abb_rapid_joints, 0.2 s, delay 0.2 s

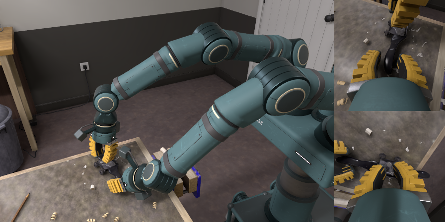R joints -18 73 -41 54 28 51 130, 754 -150 54, 19 6 -98, 60 -79 7, 18. L joints -10 70 -10 74 82 33 44, 719 -50 24, 39 -70 -60, -91 -41 -12, 38. Torso joints 177. Camera 794 542 634, -30 -79 -53, -93 36 -1
T_ROB_R: MoveAbsJ [-17.6,72.9,-41.4,54.2,28.4,50.7,130.2], vmax, fine, tool0;
T_ROB_R: g_MoveTo 18.0;
T_ROB_L: MoveAbsJ [-10.4,70.1,-10.4,73.9,82.2,32.5,44.0], vmax, fine, tool0;
T_ROB_L: g_MoveTo 37.8;
Set_torso [177.1];

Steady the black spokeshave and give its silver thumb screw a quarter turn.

T_ROB_R: g_MoveTo 16.3;
T_ROB_L: MoveAbsJ [-10.6,70.1,-10.7,73.8,81.8,32.6,44.7], vmax, fine, tool0;
T_ROB_L: g_MoveTo 12.0;
